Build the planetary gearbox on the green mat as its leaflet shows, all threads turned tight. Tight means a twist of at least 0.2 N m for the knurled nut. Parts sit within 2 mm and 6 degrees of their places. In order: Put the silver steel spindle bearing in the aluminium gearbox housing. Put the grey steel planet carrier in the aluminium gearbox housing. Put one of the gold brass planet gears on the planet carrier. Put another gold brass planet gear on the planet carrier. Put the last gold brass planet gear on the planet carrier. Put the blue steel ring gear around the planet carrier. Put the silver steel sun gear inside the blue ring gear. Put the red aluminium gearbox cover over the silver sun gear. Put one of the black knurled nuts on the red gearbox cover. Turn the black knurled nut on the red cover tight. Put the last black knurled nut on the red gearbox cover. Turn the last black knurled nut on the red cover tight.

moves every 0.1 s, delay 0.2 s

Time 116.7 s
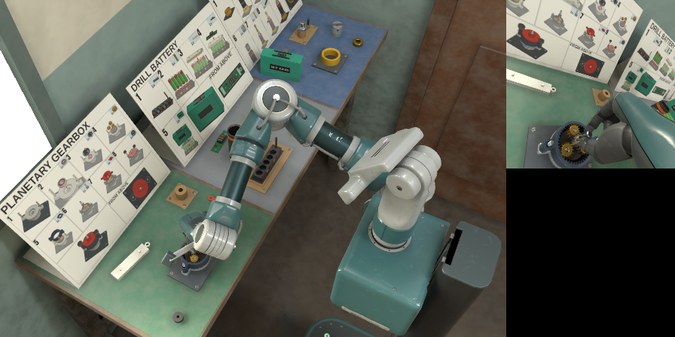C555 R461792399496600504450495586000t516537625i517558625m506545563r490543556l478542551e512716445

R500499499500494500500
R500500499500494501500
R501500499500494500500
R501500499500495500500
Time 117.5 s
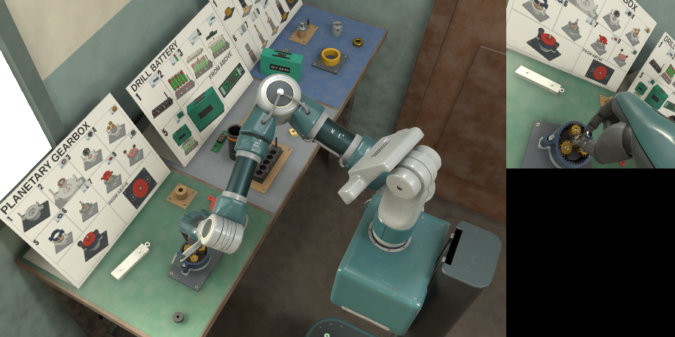C555 R461793400496600503437495577000t516538625i517558625m506545563r490543556l478542551e514716448

Rt502510496
R500500499
hold
R500502499
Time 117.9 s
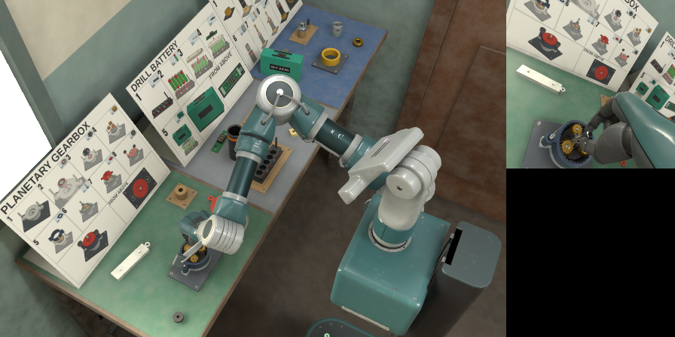C555 R461793399496600503437495577000t516538624i517558625m506545563r490543556l478542551e514716448

R501504499
R501505499
R501505498
hold
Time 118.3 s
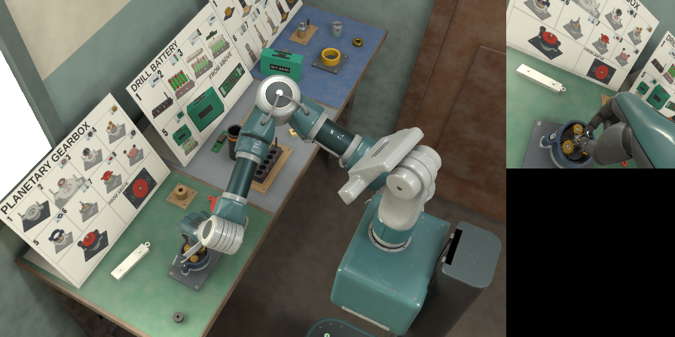C555 R461794400496600503437495577000t516538624i517558625m506545563r490543556l478542551e514717448

R500502499
hold
hold
Rt500507498i500494498
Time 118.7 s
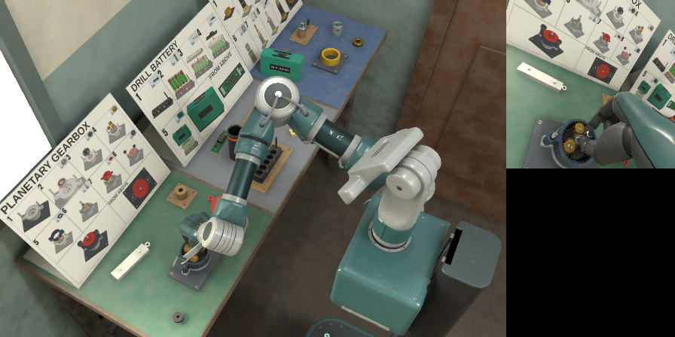C555 R461796400496600503437495577000t517538624i517558625m506545563r490543556l478542551e513717448

R501500499500501500500t500502499i500498499
Rt500499500i500501500
Rt500499500
Rt500498500i500502500
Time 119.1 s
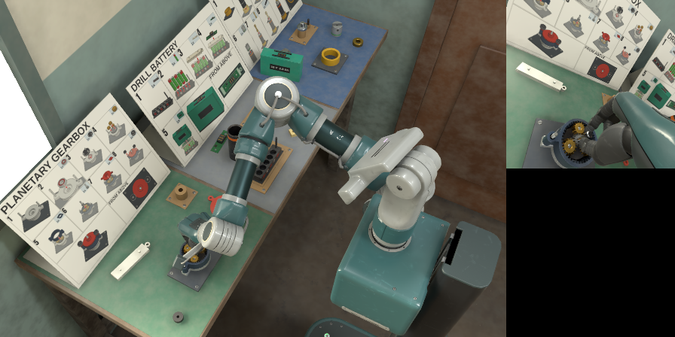C555 R461796400496600503437495578000t516537624i516558625m506545563r490543556l478542551e513718448

R500499499500499500500t500498500i500502500
R500494498t500495500i499505500m500500502r500499501l500499501
R501489499t500495500i499504500m500501504r500499502l500499504
R501484499t499496500m500500505r500498506l500499503
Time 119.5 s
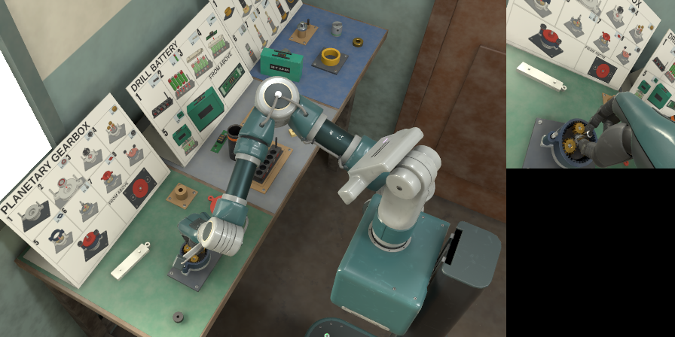C555 R461796399496600503437495577003t516534624i516561625m506545563r490543556l478541551e513718448

R501482499m500498507r500499504l501498504
R500488498r501498504l501498503
R500496498m500499504r500500505l501499503
Rm500500502
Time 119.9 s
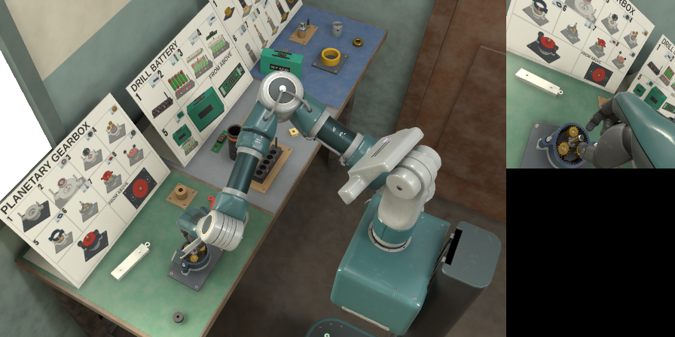C555 R461789400496600503437495577009t515530624i516564625m507544570r490540561l478539556e515714449

Rm500500502l501500502
hold
Rr500500501l500500501
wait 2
R501500498
hold
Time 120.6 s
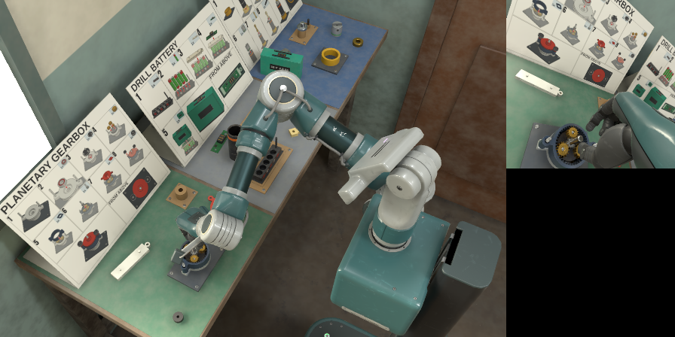C555 R461789399496600503437495577009t515530624i516564625m507543574r490540566l478539559e515714449

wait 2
R505496504499504502500t500493500i500506500
R509494509497509504500t500488500i500512500
R514494514496512506500t500485500i499514500
R516496517495514507500t500490500
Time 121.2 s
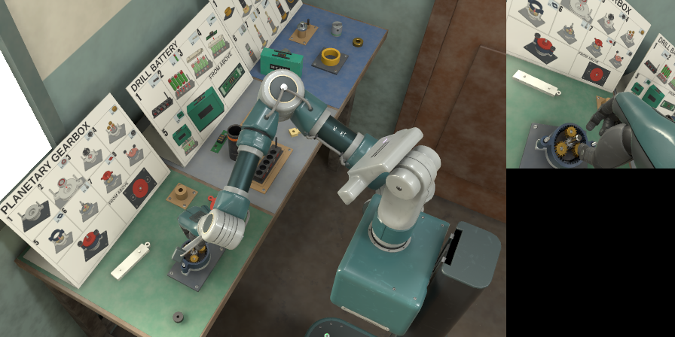C555 R462788400494600502440495580014t515526624i516568625m507543574r490540566l478539559e515714449

R517499518495515508500
R517502518496516508500
R517504518496516507500
R517504518497515508500
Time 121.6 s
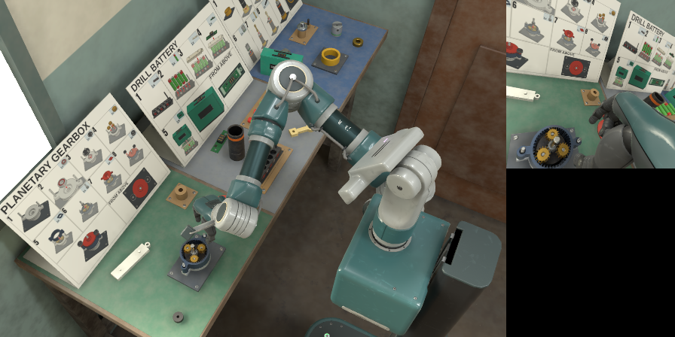C555 R469787408483598497458496591032t515514624i515579625m507543574r490540566l478539559e521714456

R516506518498515508500
R516507517498515508500e508505510
R515508516498515509500e507499506
R515508516499516509500e505494503
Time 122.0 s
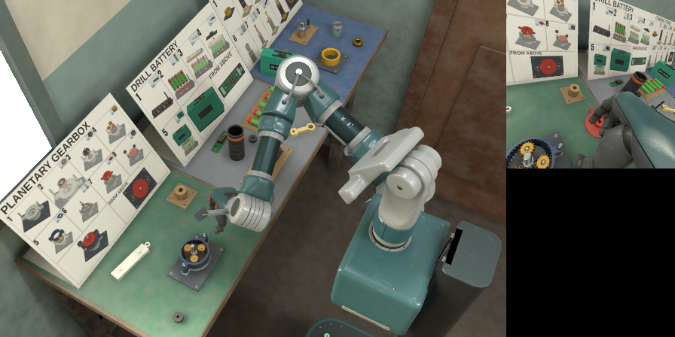C555 R475789416470595497481497598032t515514624i515579625m507543574r490540566l478539559e525716462

R515509516499516508500e504500504
R514511516499515508500e503506505
R512512517500515509500e501504503
R511513517501516509500e497501497
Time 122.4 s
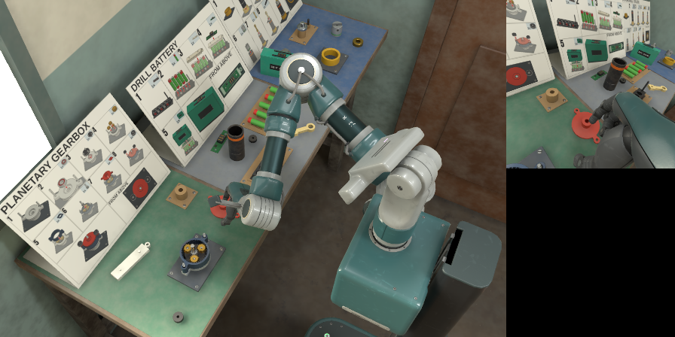C555 R481793424458591504504498600032t515514624i515579625m507543574r490540566l478539559e527716464

R510514515502516508500e495506498
R508515515502516508500e495513500
R504516514502515508500
R501517512503514508500
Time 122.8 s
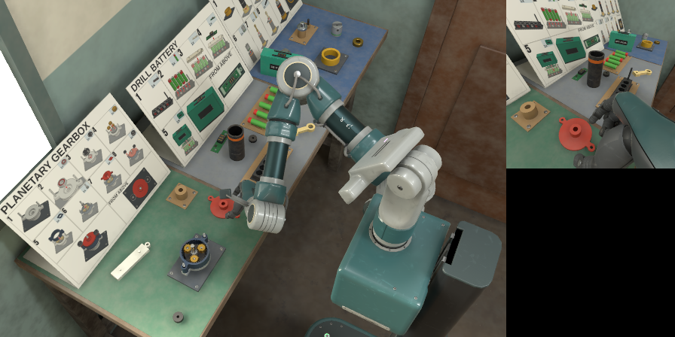C555 R485798432449584516527499596032t515514624i515579625m507543574r490540566l478539559e526718464

R496517508502511506500
R493515505501507503500
R495509503501503501500
hold
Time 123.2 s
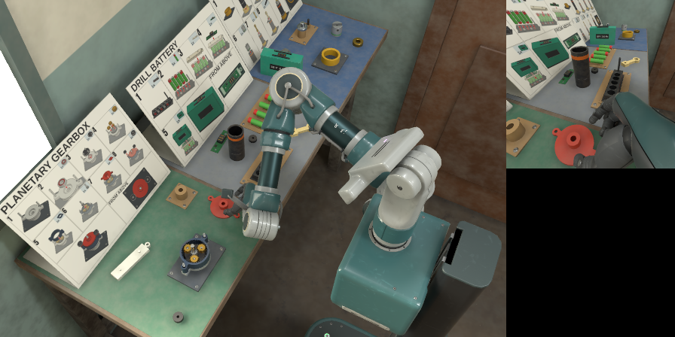C555 R484805438444578528545500590032t515514624i515579625m507543574r490540566l478539559e523725464

R500499498
hold
hold
hold
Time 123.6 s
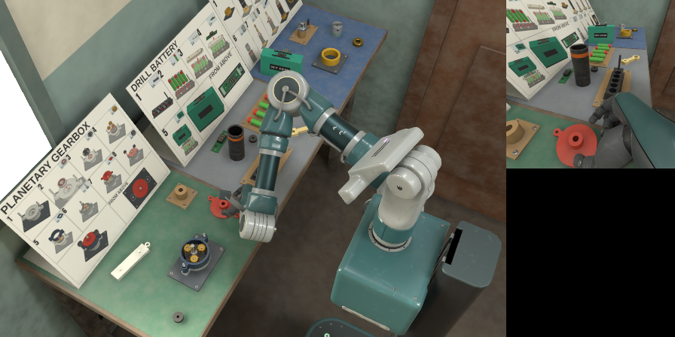C555 R483807439444578529546499589032t515514624i515579625m507543574r490540566l478539559e522727463

R497505502t500506500i500495500
R493510504
R491512505t500506500i500495500
R492511504t500504500i500495500
R494510502t500504500i500495500
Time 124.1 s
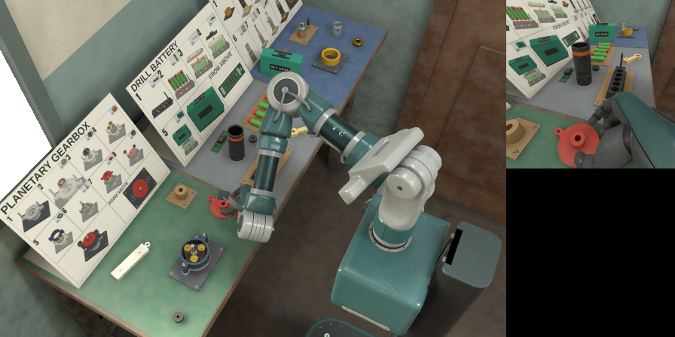C555 R482809440444578529546499589026t515518624i515576625m507543574r490540566l478539559e522728463

R495508501i500495500
R497504501t500504500i500495500
R499501500t500504500i500495500
Ri500495500
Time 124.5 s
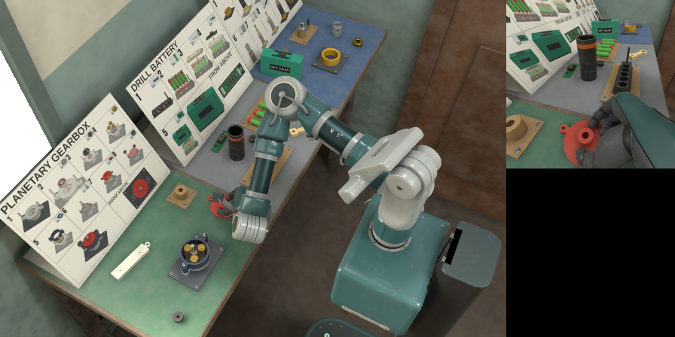C555 R479814441444578529546499589019t515523624i515570625m507543574r490540566l478539559e521731463

Rt499504500i500495500
Rt499504500i500500499
Rt499504500i500501500
Rt500503499i501495499
